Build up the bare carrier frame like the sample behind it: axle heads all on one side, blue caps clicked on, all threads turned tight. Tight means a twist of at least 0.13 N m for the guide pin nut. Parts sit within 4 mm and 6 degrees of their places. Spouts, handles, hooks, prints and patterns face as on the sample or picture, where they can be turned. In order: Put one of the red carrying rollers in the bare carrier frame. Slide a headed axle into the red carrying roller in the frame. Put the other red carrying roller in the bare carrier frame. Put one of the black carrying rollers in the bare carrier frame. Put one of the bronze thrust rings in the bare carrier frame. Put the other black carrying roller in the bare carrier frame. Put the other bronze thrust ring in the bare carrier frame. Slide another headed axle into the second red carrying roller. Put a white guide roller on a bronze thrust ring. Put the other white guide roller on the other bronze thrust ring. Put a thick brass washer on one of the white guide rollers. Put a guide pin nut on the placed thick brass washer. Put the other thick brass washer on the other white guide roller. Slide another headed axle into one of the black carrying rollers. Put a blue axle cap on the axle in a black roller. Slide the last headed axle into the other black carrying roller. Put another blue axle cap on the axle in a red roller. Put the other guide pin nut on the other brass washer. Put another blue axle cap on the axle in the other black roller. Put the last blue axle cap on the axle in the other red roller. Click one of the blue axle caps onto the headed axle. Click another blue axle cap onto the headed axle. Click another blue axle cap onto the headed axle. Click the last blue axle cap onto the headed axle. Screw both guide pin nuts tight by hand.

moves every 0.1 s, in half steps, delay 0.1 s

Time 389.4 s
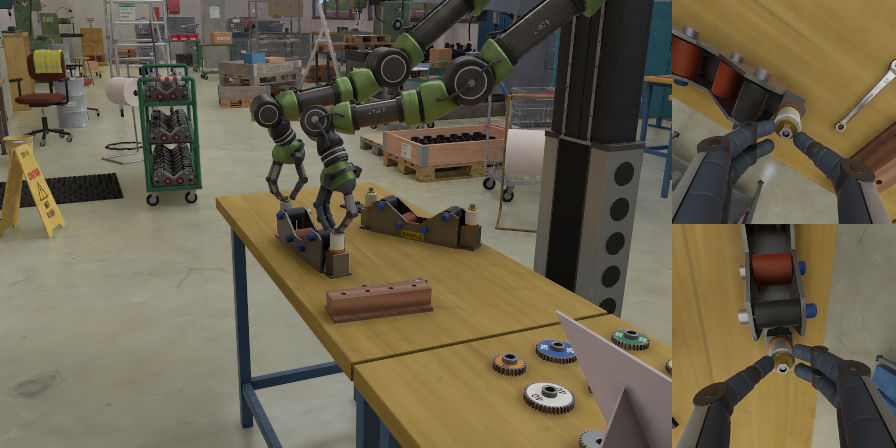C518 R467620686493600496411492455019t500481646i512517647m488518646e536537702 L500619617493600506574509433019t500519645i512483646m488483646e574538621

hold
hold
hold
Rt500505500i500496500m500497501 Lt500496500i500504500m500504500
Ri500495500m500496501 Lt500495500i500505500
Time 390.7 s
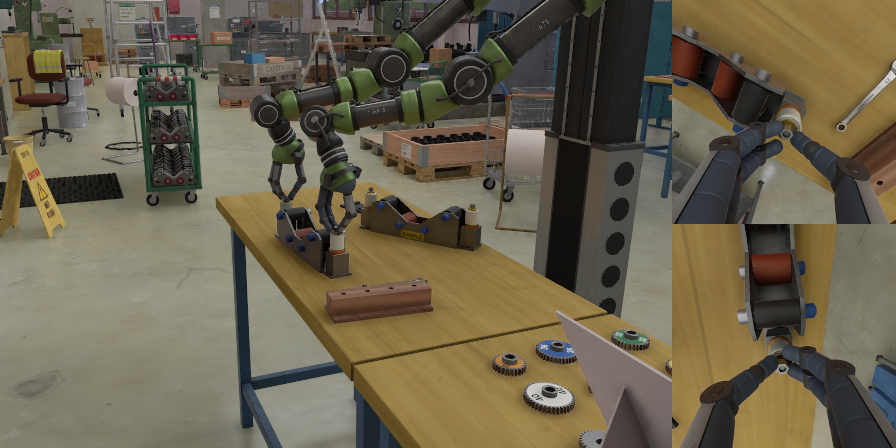C518 R467620686493600496411492455005t500486646i512506647m488510647e536537702 L499620617493600506574509433007t500516646i512490647m488493647e573537621

Rt500535477i500478485m500473484 Lt500480490i500517493m500512493
Rt500533479i500484490m500472484 Lt500470482i500526487m500520487
Rm500471484 Lt500469480i500529484m500520487
R501494497t500531480i500490494 Lt500471482m500514492
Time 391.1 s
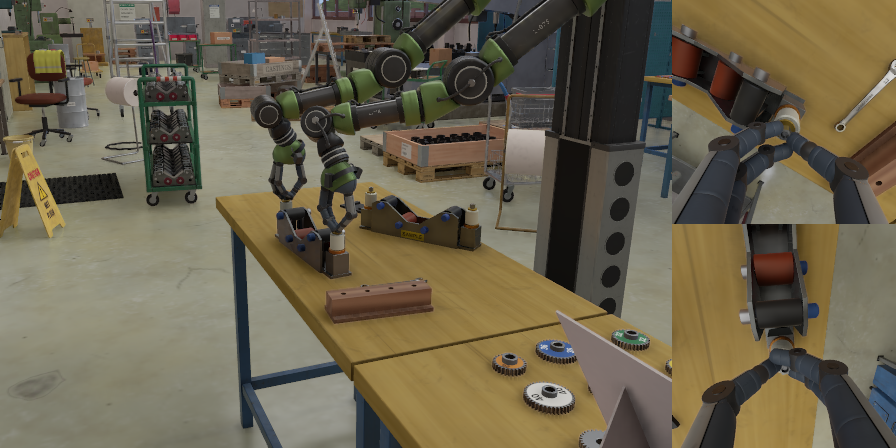C518 R467620686493600496411492455000t500490644i512494640m488510647e536537702 L500620617493600506574509433000t500510643i512491646m488505640e574538621

Li500530483m500511494
Lt500473483
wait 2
R504496498498498505500 L504496500501500502500
R504496500496500506500 L505498497504502505500
R504496500496514506500 L505498497504514505500
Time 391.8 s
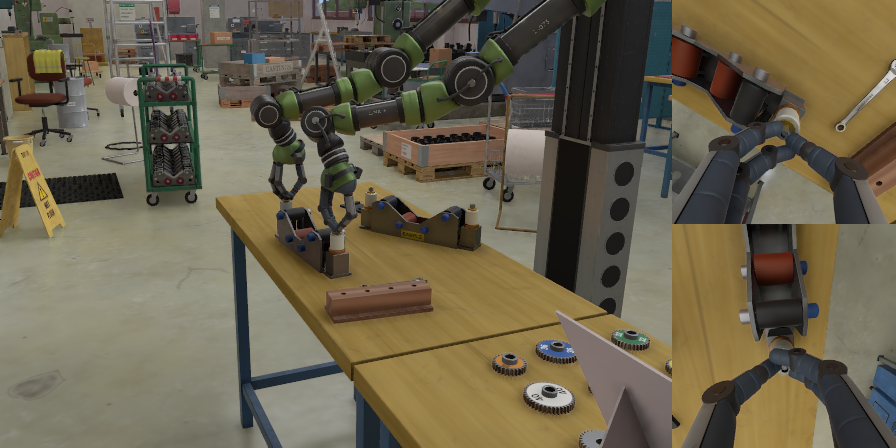C518 R467620686493600496411492455000t500489644i512494640m488510647e536537702 L500620617493600506574509433000t500510643i512491646m488506640e574538621

R504496498498528505500 L504498500504530503500
R502496499499540503500 L503498501500542500500
R501496497501544502500i500490493m500470483 L503498501500548500500
R501496497500544500500 L503498501498550501500t500474484i500531482
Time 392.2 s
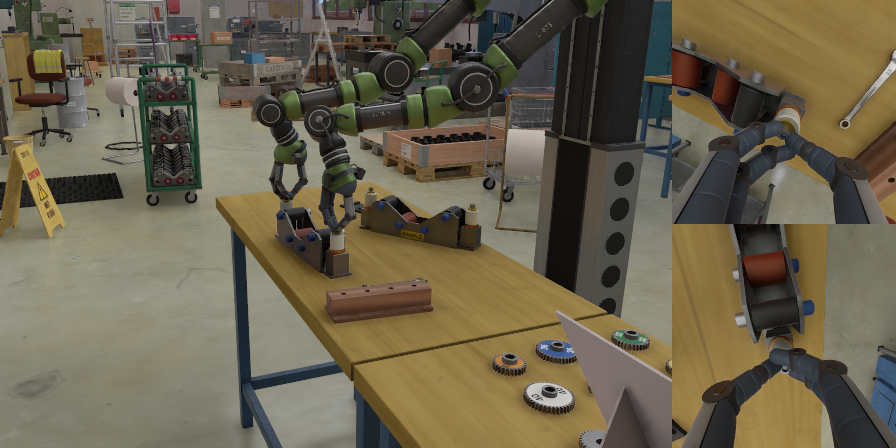C518 R467620686490599496407489465000t500490644i512494640m488511647e538540703 L500620617493599509565512425000t500510643i512491646m488506640e577541621

R501496497500544500500 L503498501498550501500
R501496497498546501500 L503498501498550501500
R501496497498546501500 L503498501500550500500
R501496497499546503500 L504498503500548500500
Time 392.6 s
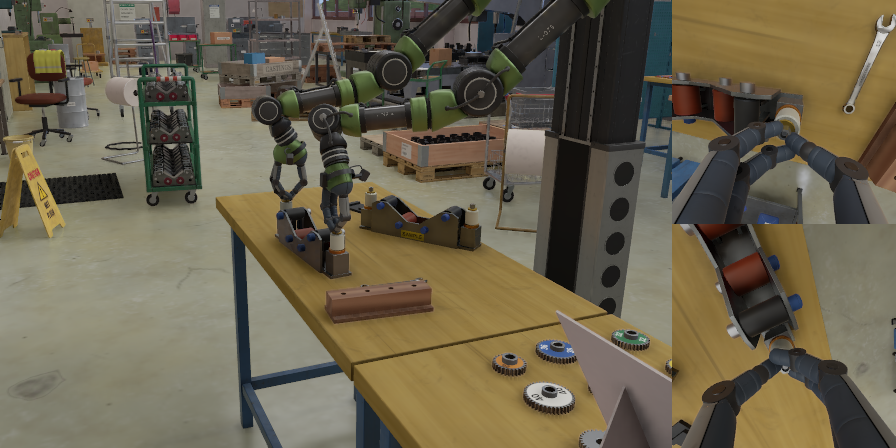C518 R467620686489599499401489490000t500490644i512494640m488510647e537539704 L500620617495599510542511410000t500510643i512491646m488506640e580544622

R499496498501546502500 L504498503500546500500
R500496500501546502500 L504498500501534502500
R500496500500542500500 L504498500
R502496499498530501500 Lt500474485i500532481
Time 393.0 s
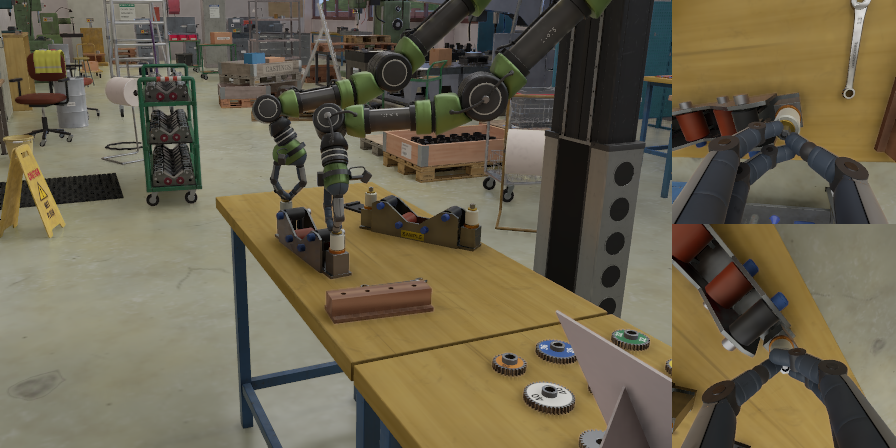C518 R467620686489599502402489515000t500490644i512494640m488510647e538540705 L499620618498599511517511402000t500510643i512491646m488506640e583547622

R502496499
Rt500530481m500469482
hold
hold
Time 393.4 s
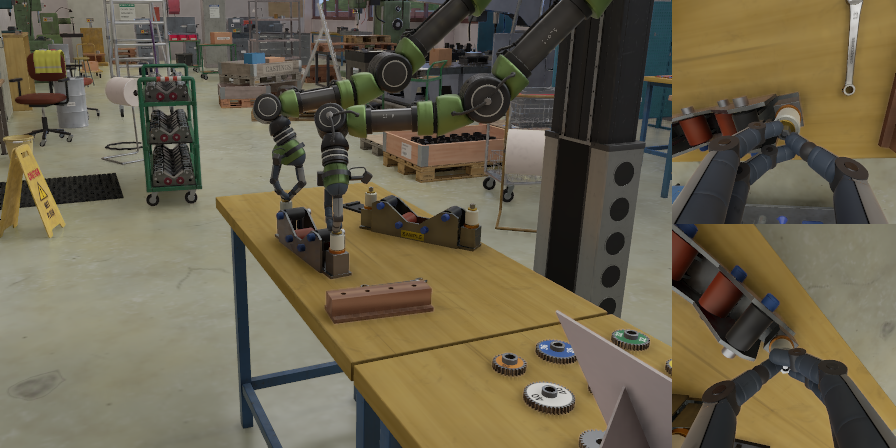C518 R466620686490599503405489528000t500490644i512494640m488510647e538540706 L499620618498599511514512402000t500510643i512491646m488506640e584547622

hold
R502496499501500502500
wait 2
R502496499501516502500 L504498500500516500500t500475486i500533480
R500496500501532502500 L504498503500532500500
R500496500501546502500 L504498503500544500500
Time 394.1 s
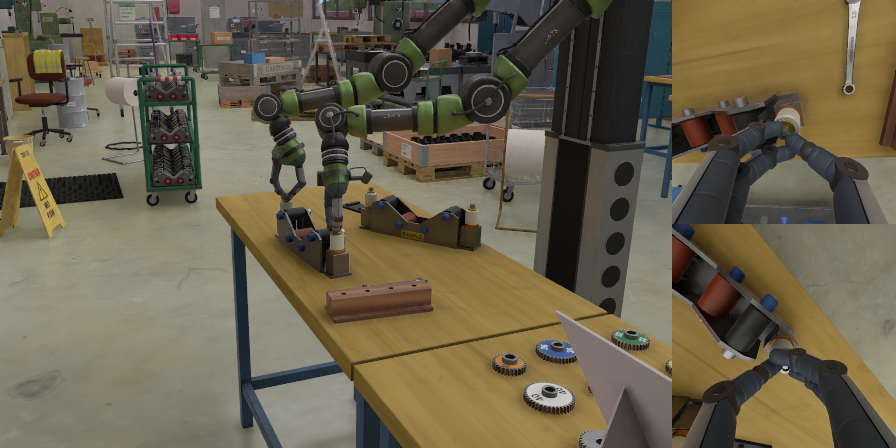C518 R466620686490599504406489532000t500490644i512494640m488510647e538540706 L499620618499599512510512401000t500510643i512491646m488506640e584547622

R500496500499550503500 L504498503500548500500
R498496501498552501500 L504498503500550500500
R498496501498550501500 L504498503500550500500
R500496500500536500500 L505498502501536502500
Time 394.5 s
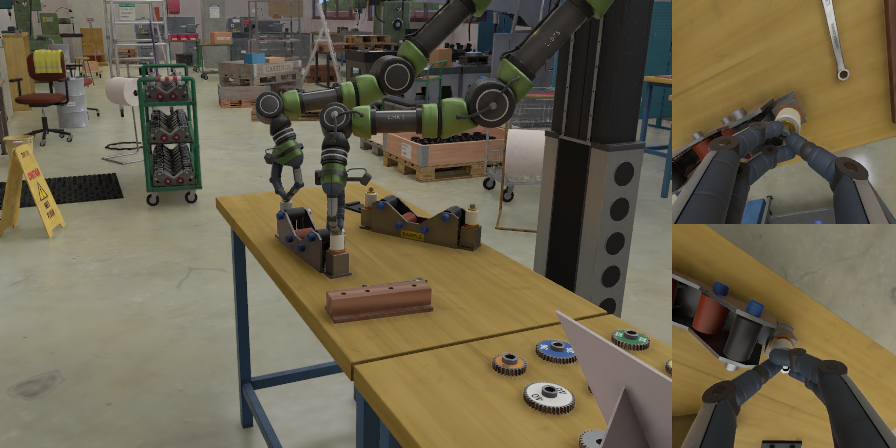C518 R466620686491599506418489557000t500490644i512494640m488510647e540542708 L499620618502599511484511402000t500510643i512491646m488506640e586550622

R500496500501520502500
hold
L504498500500502500500t500475486i500533478
R503496501
